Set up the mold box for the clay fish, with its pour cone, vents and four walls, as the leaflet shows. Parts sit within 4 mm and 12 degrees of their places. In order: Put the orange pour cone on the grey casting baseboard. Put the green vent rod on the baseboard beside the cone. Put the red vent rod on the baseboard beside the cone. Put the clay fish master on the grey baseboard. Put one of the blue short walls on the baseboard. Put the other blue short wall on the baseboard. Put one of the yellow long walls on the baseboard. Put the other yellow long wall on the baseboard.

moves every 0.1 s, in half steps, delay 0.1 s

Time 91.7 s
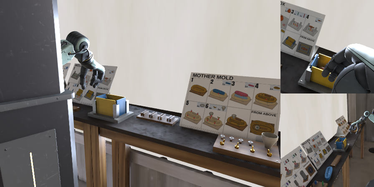C513 R432546492474593524556495583040t519526648i531585650m509586649r487548580e373532402

done
